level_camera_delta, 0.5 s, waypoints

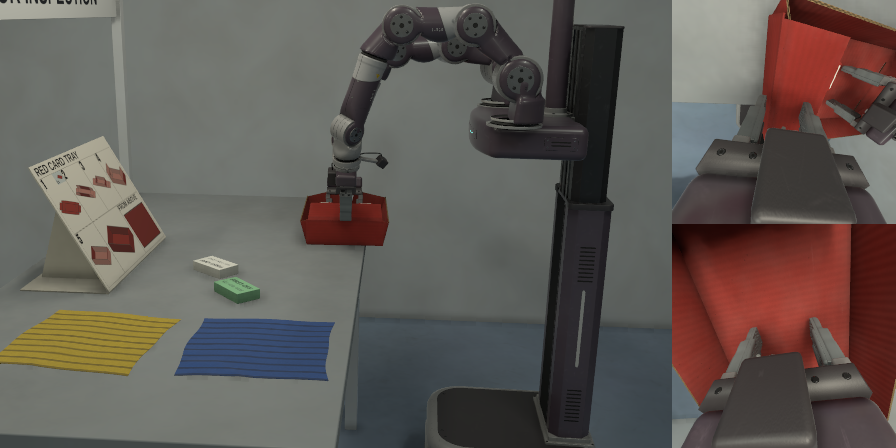R 28 563 2115, -1 97 -25, -100 0 4, 70. L 31 490 1959, 0 96 30, 3 -30 95, 49. Base. Camera 580, 0 26 97, 100 -1 0

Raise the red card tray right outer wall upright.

R501509500500500499501 L499531505491500500499 B500500500
